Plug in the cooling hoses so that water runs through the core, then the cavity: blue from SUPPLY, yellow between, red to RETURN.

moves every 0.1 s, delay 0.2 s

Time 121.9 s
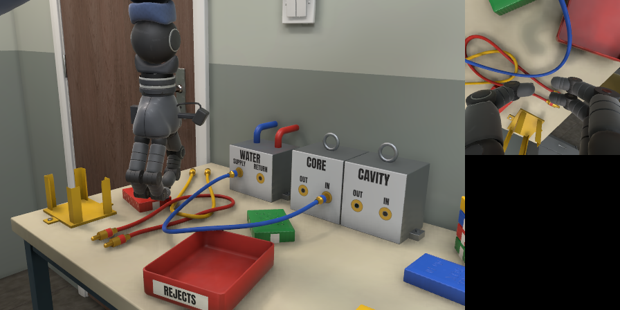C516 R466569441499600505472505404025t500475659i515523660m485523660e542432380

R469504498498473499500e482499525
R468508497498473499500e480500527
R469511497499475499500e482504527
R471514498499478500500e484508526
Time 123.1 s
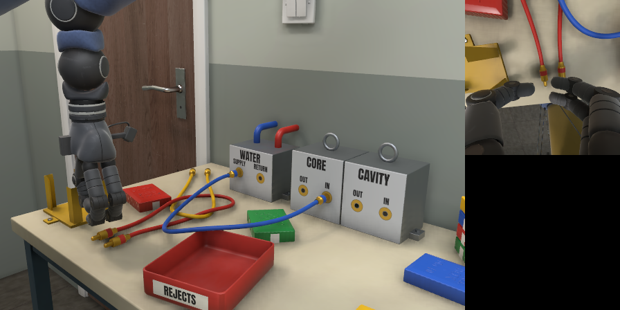C516 R437580438500600500556500417025t500475659i515523660m485523660e522435408

R499499500
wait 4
R499499499
hold
hold
hold
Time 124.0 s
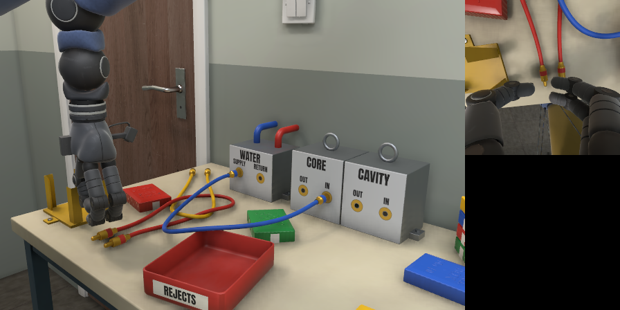C516 R437580438500600500556500417025t500475659i515523660m485523660e522435408

R504501499500498500500t500502499i500499499m500499499
R509504497500496500500t500506497i500496498m500495498
R517506494500493500500t500502499i500498500m500498499
R524509492500491499500t500506498i500495499m500495499
R523511492501492499500t500498501i500501501m500502501e518507485
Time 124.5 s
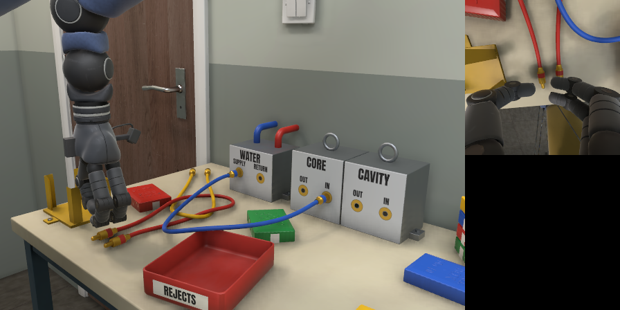C516 R440581438499600500559500419022t500478658i515522659m485521659e524436406

R519512493500493500500e515508488
R513510493500494500500t500496502
R510508493500495499500i500501501
R510506491500494499500
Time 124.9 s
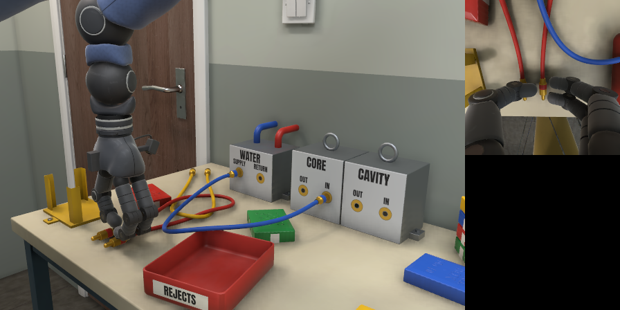C516 R450586434499600500568500427019t500479657i515521659m485520659e531439400

R511503490500493500500
R511498491500493500500
R508492493500494499500
R497483500500499499500
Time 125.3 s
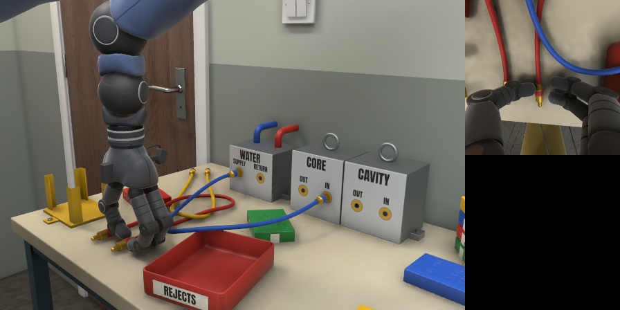C516 R455589431499600500575500434022t500477659i515522660m485522660e536441396

R484478507500505500500e489484502
R472484514500511500500e481488516
R465491518500515500500e476497527
R467495516499515500500e479501526
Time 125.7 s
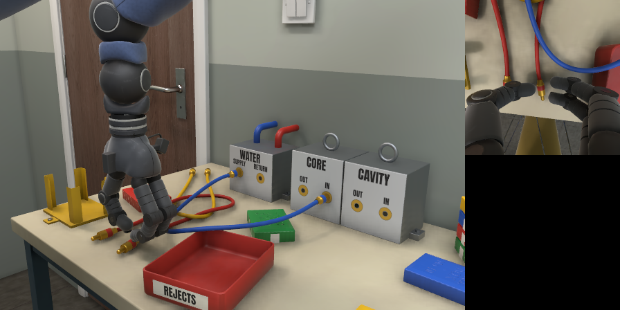C516 R454583430500600500576500435023t500477659i515522660m485522660e535436394

R474496513500513500500e484502519
R483497507501508500500e491502510
R489498504500505501500e496502505
Re500502501
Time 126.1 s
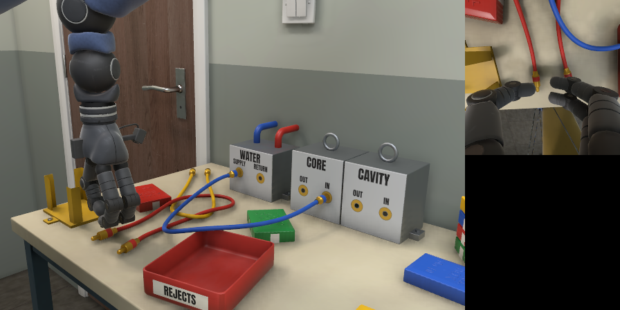C516 R441581438500600500560500420023t500477659i515522660m485522660e524434406

R498499501
hold
hold
hold
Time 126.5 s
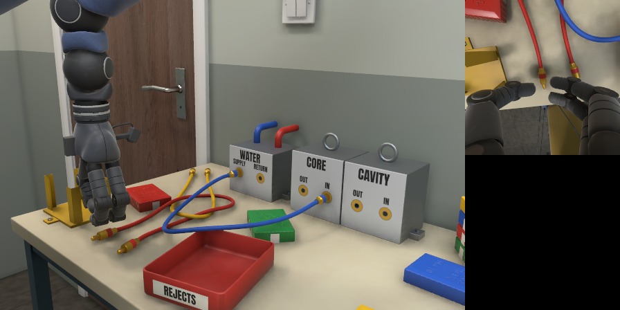C516 R439580439499600500556500417023t500477659i515522660m485522660e522434407

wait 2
R501503502t500497500i500503500m500503500
R504507504
R506512506
R506516507
R501515506
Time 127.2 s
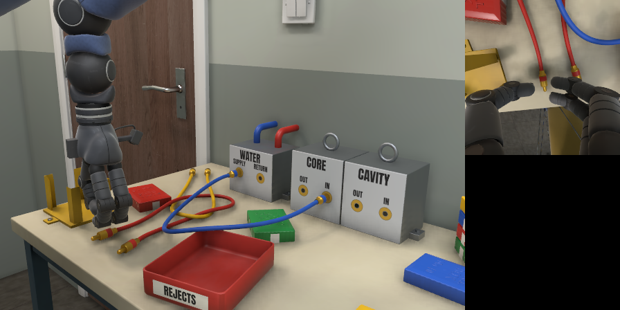C516 R440582440499600500557500417026t500475659i515524660m485524660e523436407

R496512504501500499500
R495509502
R497506501
R500504499
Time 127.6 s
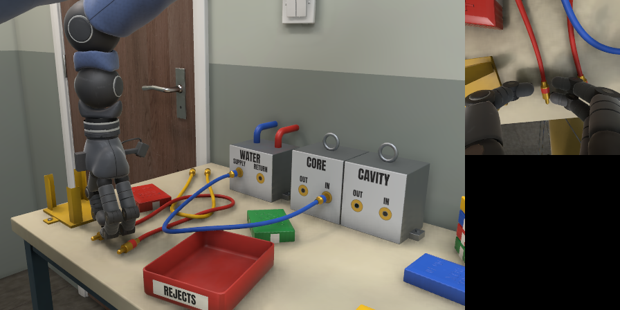C516 R441589442500600500557500418028t500474659i515525660m485525660e523442411

R502503497
Rm500501501
Ri500502501
hold
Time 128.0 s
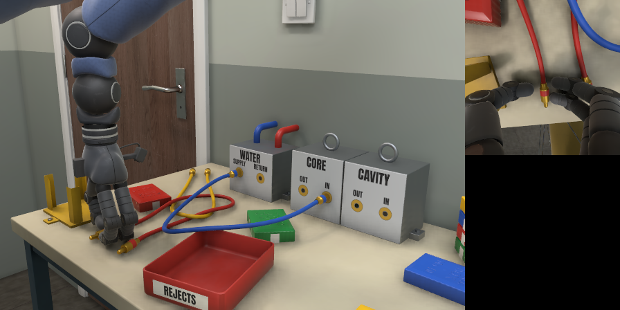C516 R441591443500600500557500418027t500474658i515524659m485524659e523443411

R500502499i500503502m500502502
Rt500504501i500498502m500498502
Rt500505501i500496501m500497501
Rm500496501
Rt500503501i500496501m500496501
Rt500503501i500496501m500496501
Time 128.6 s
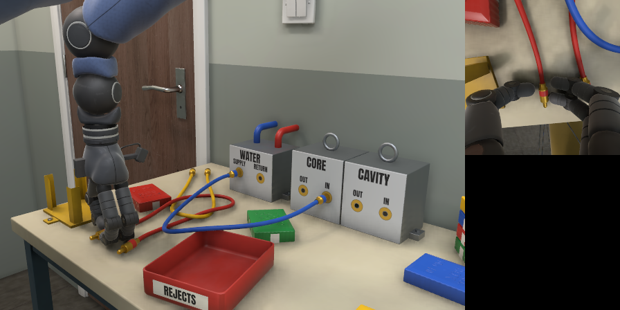C516 R441591442500600500557500418023t500477658i515522660m485522659e524443411

Ri500496501m500496501
Rt500503500i500495500m500496500
Rt500498500i500495500m500501500
Ri500495500
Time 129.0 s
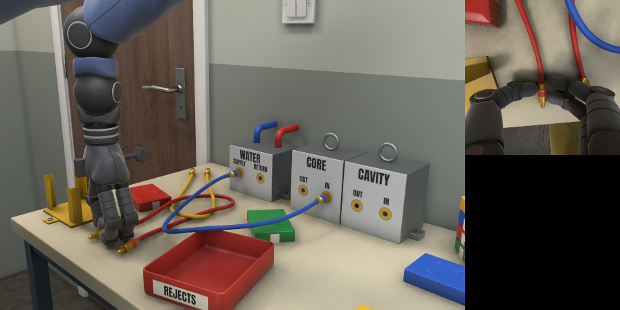C516 R441591442500600500557500418015t500480658i515517660m485518660e524443411

Ri500496501m500502501
Ri500496501
Rt500505499i500498499m500498500
Rt500515493i500491495m500489496
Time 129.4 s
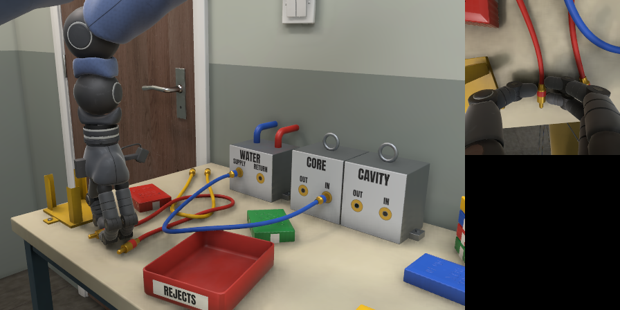C516 R442591442500600500556500417012t500479657i515512659m485517659e524443411

Rt500523487i500484490m500482491
Rt500524485i500481489m500480490
hold
hold
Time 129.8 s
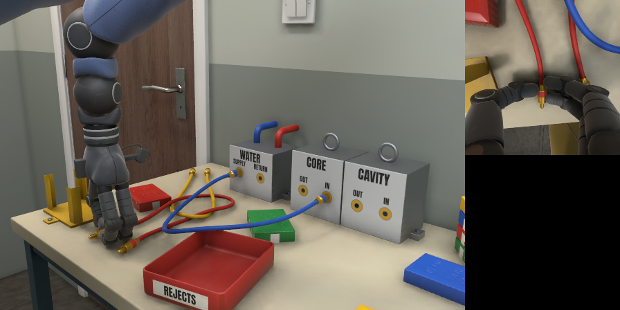C516 R442591442500600500557500418008t500483657i515511659m485516658e524443411

R499499500
R499495500i500480489m500480490
R498486499
R499476499t500523485i500479488m500479489e502482488
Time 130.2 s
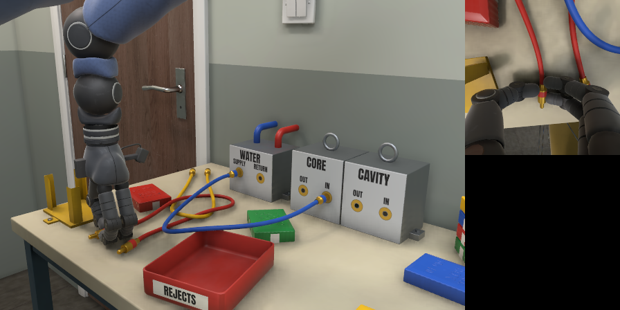C516 R442591442500600500557500418007t500484657i515511659m485515659e524443411

R502466500500503500500e504475482
R507460501500506500500e507473476
R514454504500512500500e511470468
R519453506499518500500e513473465
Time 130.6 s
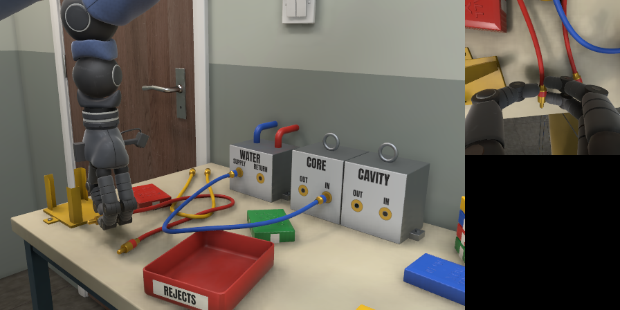C516 R442584442500600500556500417006t500484657i515511660m485515660e524436406

R521461508499523500500e513482469
R520472509500526500500e512491476
R519482508500527500500e511497483
R518489508500528500500e509501488
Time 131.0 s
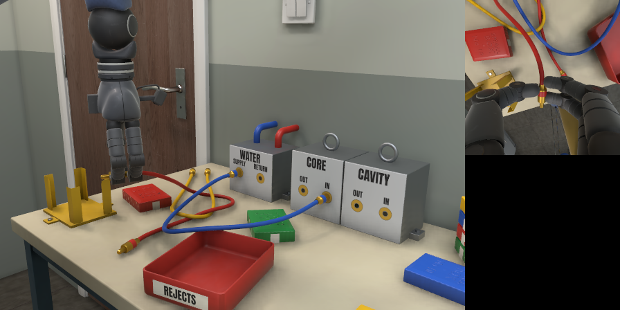C516 R450562445500600500532501405006t500484657i515511660m485515660e529424392

R516492508500528500500
R516492508500528500500
R517492508500528499500
R516492508500528499500e506503493
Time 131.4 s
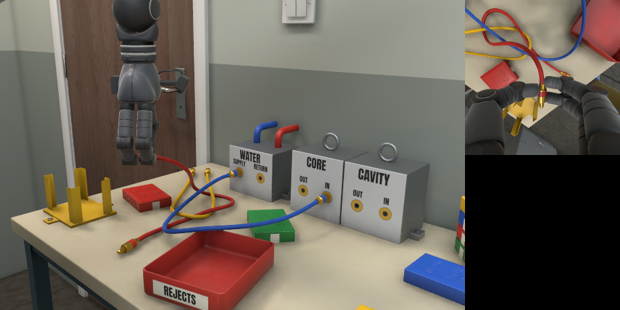C516 R459557448499600500489500401006t500484657i515511660m485515660e533423385

R516492508500528500500e506502492
R516492508500527500500
R517494508500527499500
R517497509500528499500
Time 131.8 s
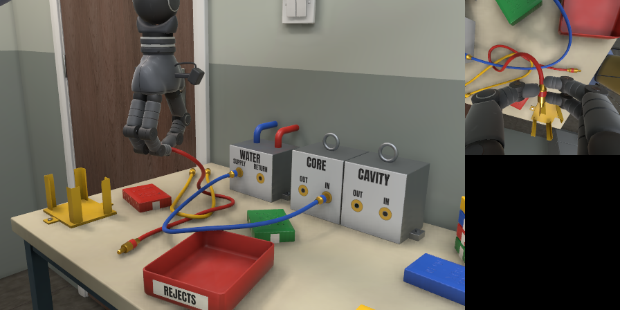C516 R466554452500600500452500412006t500484657i515511660m485515660e537424381

R516500510500528500500e507508497
R516502511500528500500e506509498
R516504512500528499500e506511501
R516506512501527499500e506513502
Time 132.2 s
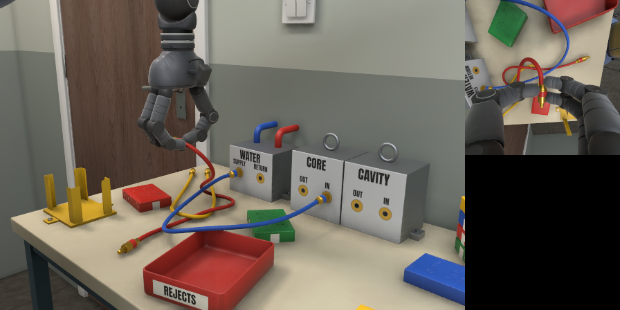C516 R474552456500600500420500440006t500484657i515511660m485515660e540427379

R516507512501527499500e507514502
R516508512500528500500e507515502
R516507512500528500500e506514503
R516508512500528499500e506514503
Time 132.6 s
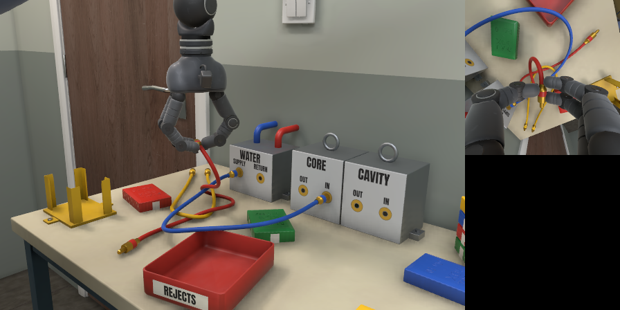C516 R482555461500600500402500479006t500484657i515511660m485515660e542432380

R516508513501528499500e506515502
R516509512501527500500e507517501
R516513512502525502500e510520499
R516518514503523503500e513524497
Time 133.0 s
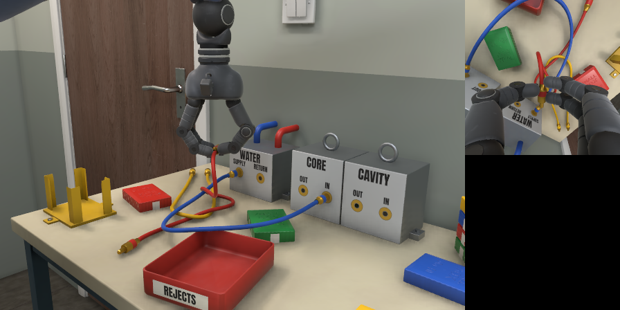C516 R491560467500600500404500528006t500484657i515511660m485515660e544437381

R516524513504520504500e515529494
R516527512505517505500e517531490
R513525511505513504500
R509521509505509504500
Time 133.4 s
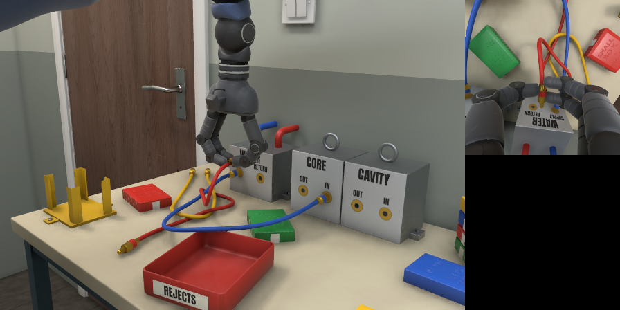C516 R498568473496600503420495560006t500484657i515511660m485515660e549447380

R505515506504506503500
R503508503503503502500
R500503501
hold
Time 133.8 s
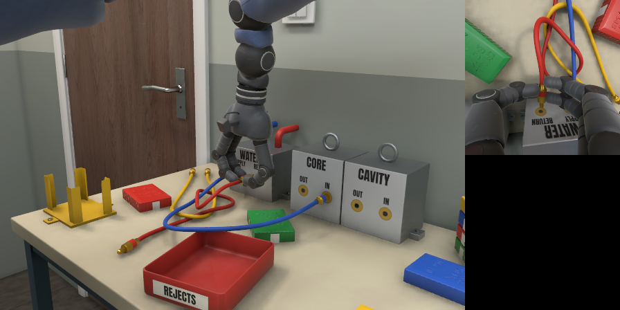C516 R503579478491599510432486572006t500484657i515511660m485515660e555457377

hold
hold
hold
hold
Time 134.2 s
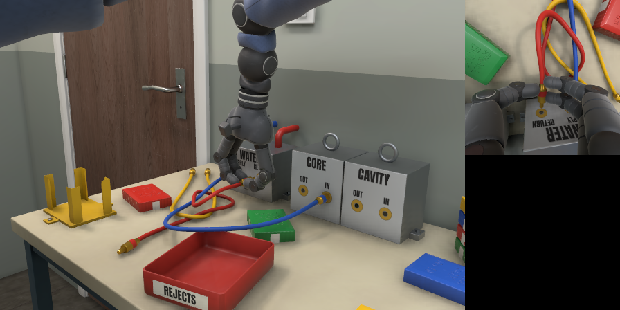C516 R504580478490599512432484572006t500484657i515511660m485515660e555459376

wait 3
R502500502500498500500
R505501505500496500500
R506501506500497500500
R506500507500498500500
R506499507
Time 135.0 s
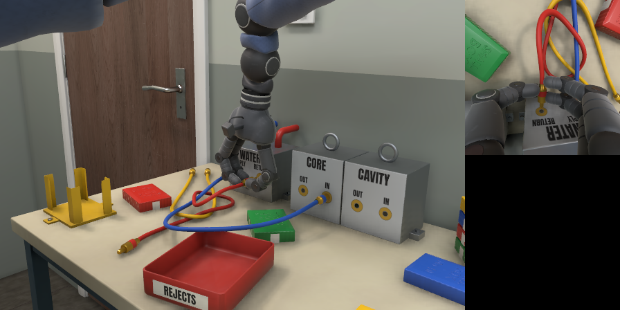C516 R505580479489599511430484570006t500484657i515511660m485515660e555459376

R505498507
R505497507e497499505
R506497509
R506497509t500524484i500478486m500479487
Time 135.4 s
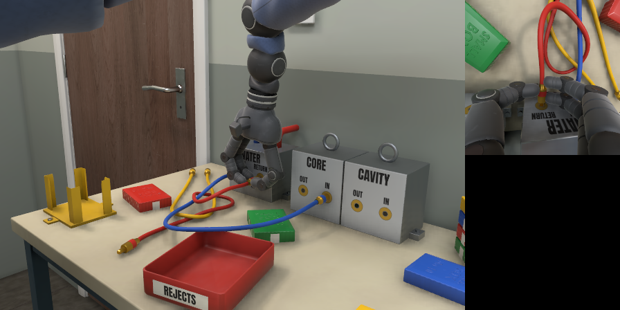C516 R508581482489599511429484569006t500484657i515511660m485515660e555460378

R508497509
hold
R505497506
hold
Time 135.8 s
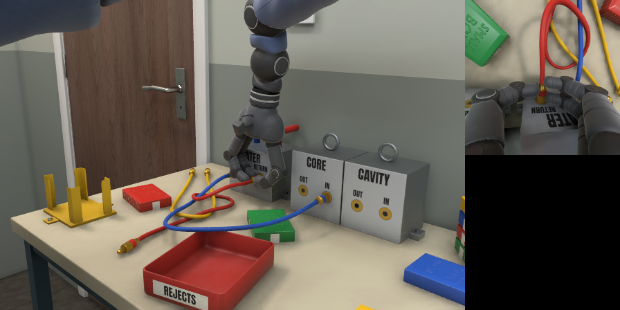C516 R509580484489599511429484569006t500484657i515511660m485514660e554459379

hold
R501498503
R498498500
R498498499
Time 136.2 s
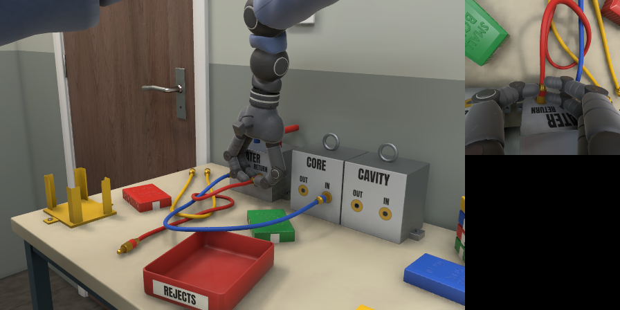C516 R510580484489599512428484568006t500484657i515511660m485514660e554459378

hold
hold
Rt500522486i500480488m500481489
R498497500t500512493i500491494m500490494
R497493499t500500499i500504498m500501498
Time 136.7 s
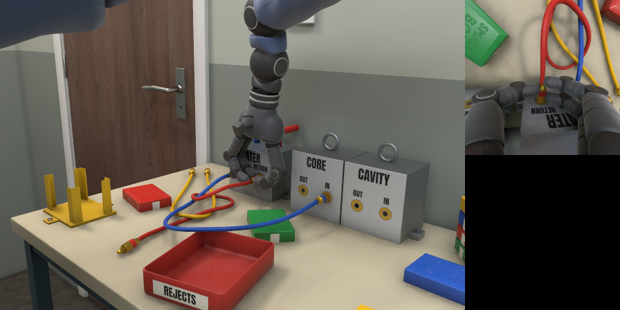C516 R509580484489599512429484568006t500484657i515511660m485514660e554459378

R495488497t500495501i500508500m500505500
R492479494t500495501i500508499m500506500
R488471493500499500500t500495501m500505501e497484496
R482467498499496499500t500498500i500502500e492479503
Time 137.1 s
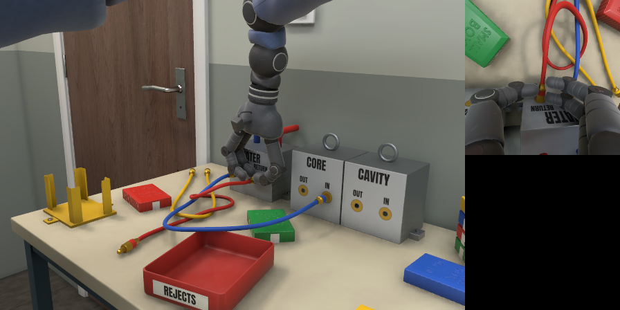C516 R508577483489599511429484569013t500481658i515516660m485517659e554458377

R476465504499494498500m500500501e487479511
R469466514499490498500t500501500e480478522
R465468523498486498500m500499500e473478532
R466475533498482497500e465481542
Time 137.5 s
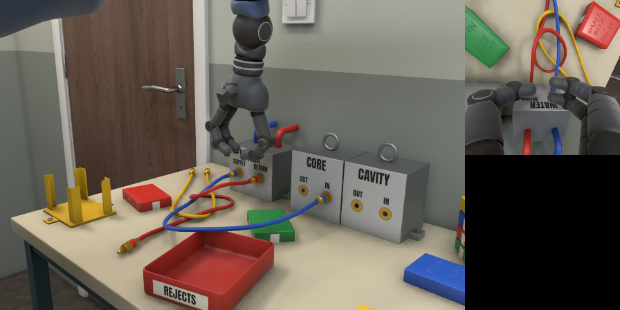C516 R500563483490599510424486563019t500478658i515520660m485520660e551449378

R470484541498480496500e460485547
R475492547499479496500e456491551
R479499550499478496500e454495550
R481507548499479496500e452502550
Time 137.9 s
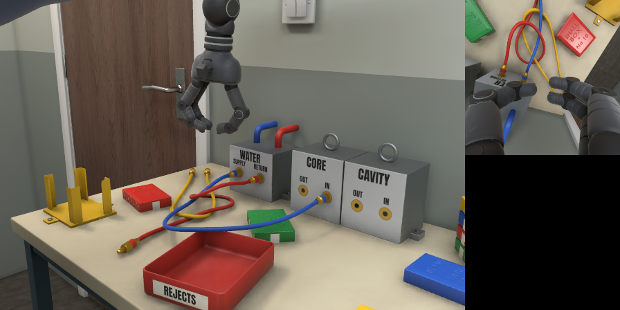C516 R486553499492600505409491539018t500479658i515520660m485519660e536440395

R482513547499480496500e452508547
R484523542500482496500e457515542
R485532536500485497500e462522538
R488537526501489497500
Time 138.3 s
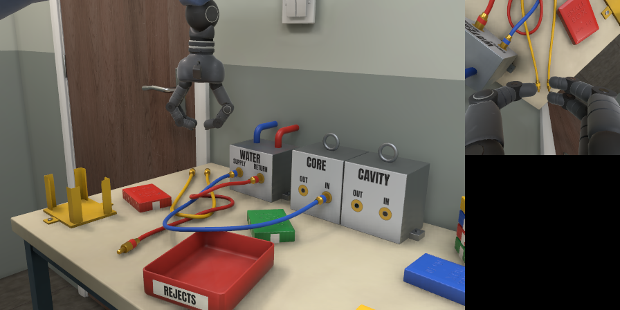C516 R479558521496600500400496509018t500479658i515520660m485519660e514439417

R491536518501493498500
R494531510501496499500
R496525506501497499500
R497517503
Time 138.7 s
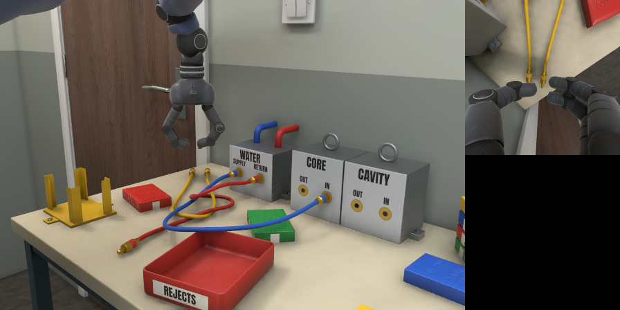C516 R474574532499600499400499493018t500479658i515520660m485519660e501448430

R498509502
hold
hold
R498499499
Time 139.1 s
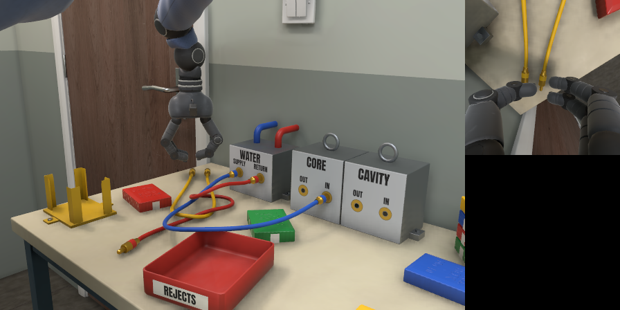C516 R474581533500600500400500491018t500479658i515520660m485519660e499454434

hold
hold
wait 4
R499503497t500498500i500502500m500502500
R498508494
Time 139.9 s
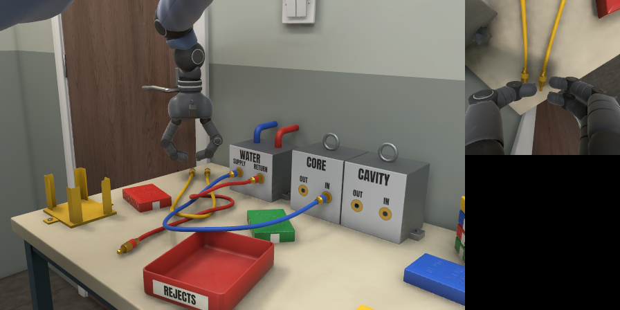C516 R473581533500600500400500491018t500479658i515520660m485519660e499454433

R497514493
R496516494
R492512496500497500500e497507504
R488506498500494500500
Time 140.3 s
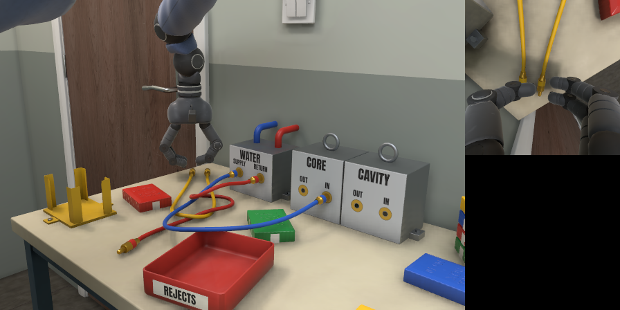C516 R473584532500600500400500491021t500477658i515521660m485521660e501456433

R487503499500494499500
R487504499500494500500
R491504499500495500500
R495505499500497500500
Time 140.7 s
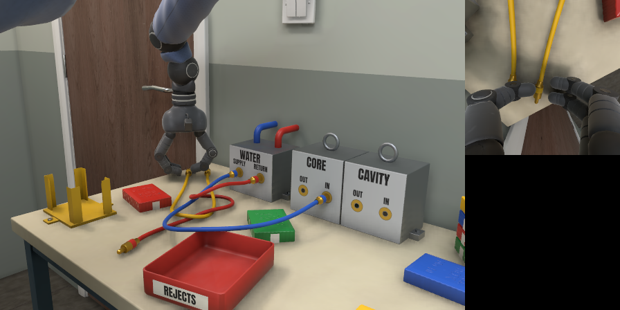C516 R470589530500600500401500486022t500477658i515522660m485521660e499457434

R499504499500498500500
R502503500
R502502500
Ri500500501
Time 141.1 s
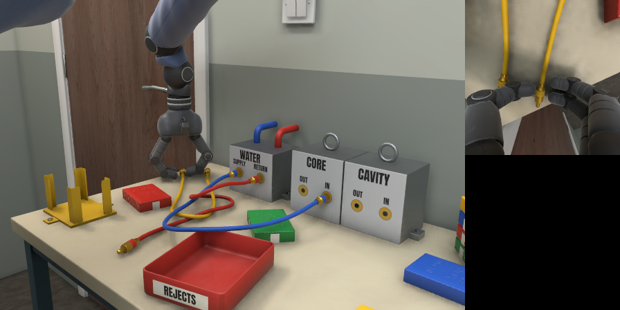C516 R467591530500600500402500479022t500477658i515521660m485521660e498458435

R501502499t500499501
Rm500501501
hold
hold
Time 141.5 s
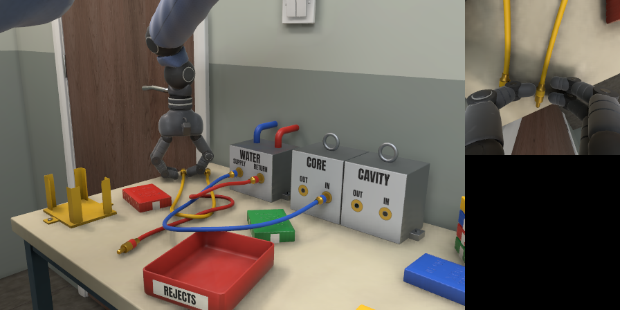C516 R467591530500600500402500479021t500478658i515522659m485521660e499458435

hold
hold
Rt500504501i500496501m500496501
hold
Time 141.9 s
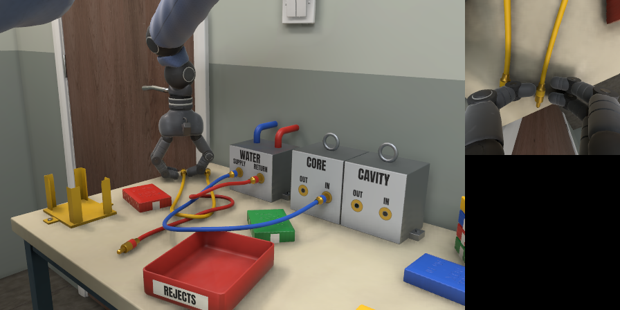C516 R467591530500600500402500479021t500478658i515522659m485521660e499458435

Rt500504500i500496500m500495500
Rt500503500i500495500m500495500
Rt500503500m500495500
Rt500498501i500496501m500501501
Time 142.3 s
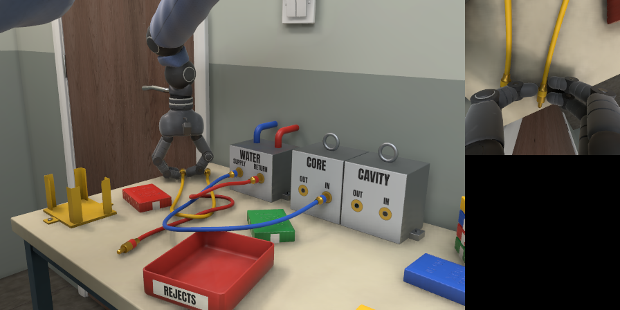C516 R468591530500600500402500479014t500481658i515518660m485518660e499458435

Ri500495500
Rt500498500i500495500m500502500
Ri500495500
Ri500495500
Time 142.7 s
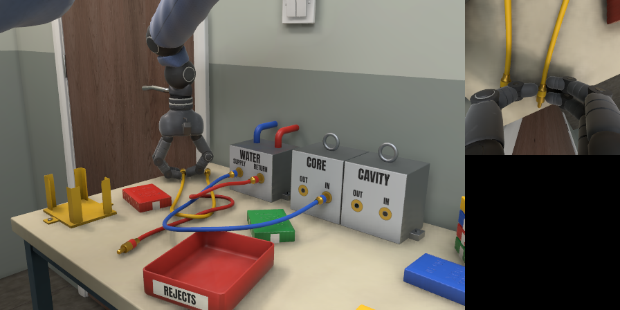C516 R468591530500600500402500479012t500481658i515514660m485516660e499458435

Ri500499501
Rt500511496i500493497m500493497
Rt500520489i500486492m500485492
Rt500525484i500481488m500480489
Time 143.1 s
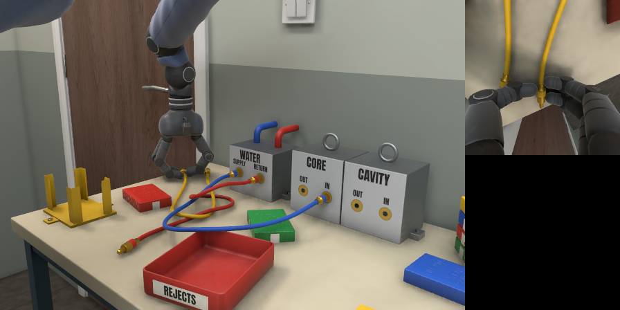C516 R468591530500600500402500479012t500480658i515511660m485517659e499458435

Rt500524484i500480488m500480489
R500498500
R500494500
R499484499m500480489
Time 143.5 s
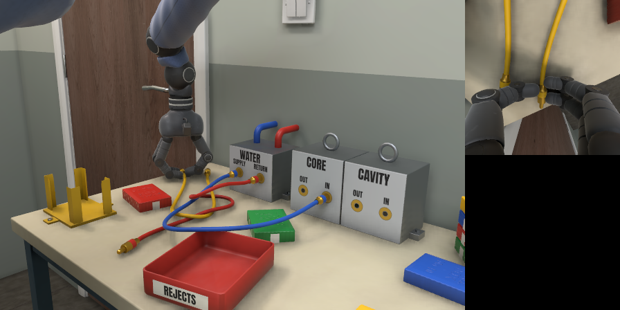C516 R468591530500600500402500479006t500484657i515511659m485515659e499458435

R499474498
R501465497500502500500
R505458495500504500500e502477491
R510452492500506500500e504472487
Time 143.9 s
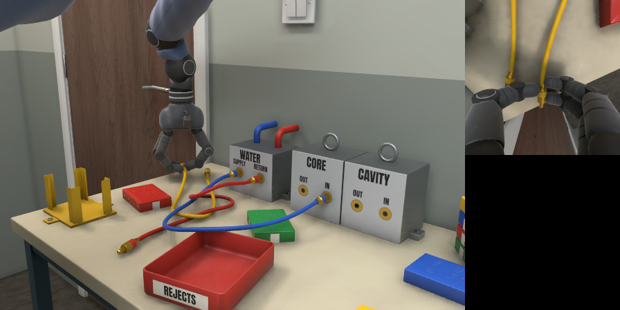C516 R468585530500600500402500479006t500484657i515511659m485515659e499454434

R513448488500508500500
R514447485500509500500
R515450481499510500500
R515455473499511500500e516475475
